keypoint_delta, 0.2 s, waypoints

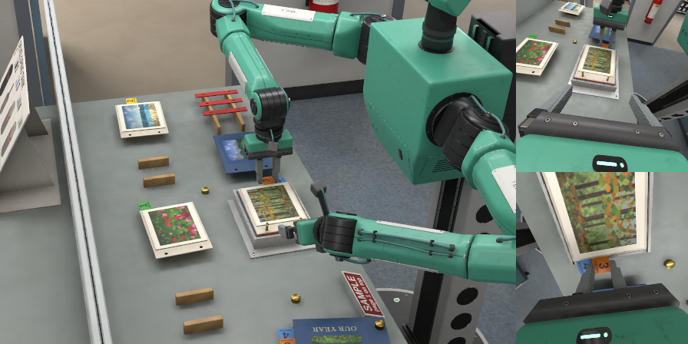R 55 1120 1613, 1 100 0, -97 1 -26, 29. L 140 1047 1328, -23 54 81, 96 0 27, 110. Base. Camera 1170, 2 57 82, 100 -3 0

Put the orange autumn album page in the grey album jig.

R501501500514499505485500497 L500500500 B500500500
